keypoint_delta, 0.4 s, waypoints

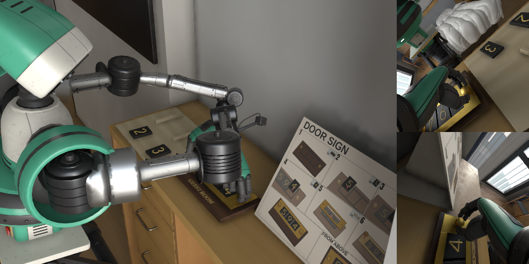R 85 839 1039, 1 100 0, 22 0 -98, 22, tips 15 29 124, 24 65 125, 6 65 125, -10 43 56, -22 42 51. L -23 840 1223, -2 100 1, 93 1 37, 21, tips 15 -29 124, 24 -65 125, 6 -65 125, -10 -43 56, -22 -42 51. Base. Camera 1701, -2 52 85, 100 4 0

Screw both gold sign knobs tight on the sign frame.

R500500500464500496533500505t500493500i500507500m500508500r500497505l500499504 L498501500491499536514501464t500509500i500493500m500492500r500501504l500502504 B500500500
